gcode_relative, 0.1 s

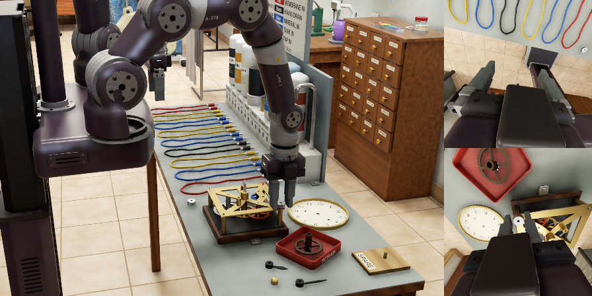R 441 -155 86, 0 0 -100, -100 0 0, 28. L 238 355 235, 0 -1 -100, -1 -100 1, 94. Base. Camera -47 -1241 711, 27 88 -38, 96 -29 1

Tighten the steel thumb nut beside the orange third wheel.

T1 G91 G1 X0.3 Y-0.3 Z-0.6 A0.2 B0.2 C12.1 S28.3
